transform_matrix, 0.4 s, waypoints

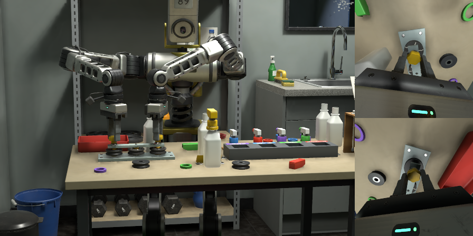R 480 -238 80, 0 0 -100, -80 -59 0, 34. L 457 -84 79, 0 0 -100, 98 -21 0, 35. Base. Camera 2453 14 464, -99 -1 -16, -1 100 0
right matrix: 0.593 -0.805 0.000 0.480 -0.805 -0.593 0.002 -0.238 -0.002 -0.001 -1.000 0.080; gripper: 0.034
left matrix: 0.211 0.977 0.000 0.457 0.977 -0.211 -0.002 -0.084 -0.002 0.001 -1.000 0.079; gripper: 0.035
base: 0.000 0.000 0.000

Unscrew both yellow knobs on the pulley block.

right matrix: 0.798 -0.603 -0.001 0.479 -0.603 -0.798 0.002 -0.239 -0.002 -0.001 -1.000 0.079; gripper: 0.048
left matrix: -0.075 0.997 0.001 0.456 0.997 0.075 -0.002 -0.084 -0.002 0.001 -1.000 0.078; gripper: 0.048
